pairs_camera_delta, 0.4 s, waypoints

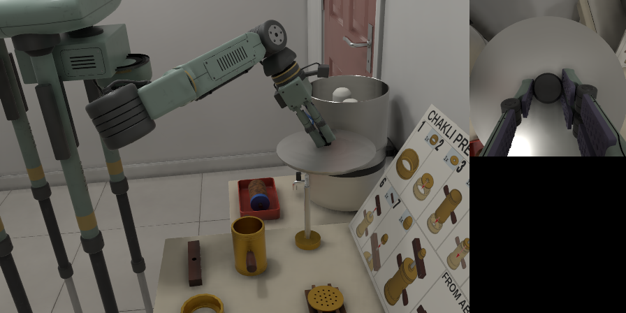R 200 -54 1070, 55 78 29, -18 45 -87, 32. Base. Camera 744, -8 -89 -45

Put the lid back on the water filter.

position x=+1 y=-94 z=-28 rotation rx=-0.5 ry=-5.9 rz=-2.7 grip=-31
